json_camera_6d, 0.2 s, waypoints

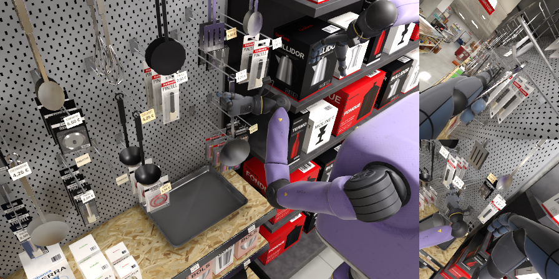R 343 -215 1056, 0 75 66, -61 -53 59, 83, tips 17 -11 104, 26 92 107, 7 92 107. L 27 -143 1205, -79 -39 47, 61 -53 59, 0, tips 58 -82 68, 26 -20 53, 7 -20 53. Camera 2250, 0 -75 -66
{"right": {"position": [0.343, -0.215, 1.056], "rotation": [-0.793, 0.405, -0.456, -0.610, -0.526, 0.593], "gripper": 0.083, "thumb": [0.017, -0.011, 0.104], "index": [0.026, 0.092, 0.107], "middle": [0.007, 0.092, 0.107]}, "left": {"position": [0.027, -0.143, 1.205], "rotation": [-0.011, -0.754, -0.657, 0.611, -0.525, 0.592], "gripper": 0.000, "thumb": [0.058, -0.082, 0.068], "index": [0.026, -0.020, 0.053], "middle": [0.007, -0.020, 0.053]}}

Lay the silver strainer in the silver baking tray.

{"right": {"position": [0.343, -0.215, 1.056], "rotation": [-0.793, 0.404, -0.456, -0.610, -0.527, 0.592], "gripper": 0.083, "thumb": [0.017, -0.011, 0.104], "index": [0.026, 0.092, 0.107], "middle": [0.007, 0.092, 0.107]}, "left": {"position": [0.032, -0.142, 1.195], "rotation": [-0.012, -0.754, -0.656, 0.611, -0.525, 0.592], "gripper": 0.000, "thumb": [0.059, -0.081, 0.068], "index": [0.026, -0.023, 0.051], "middle": [0.007, -0.021, 0.047]}}
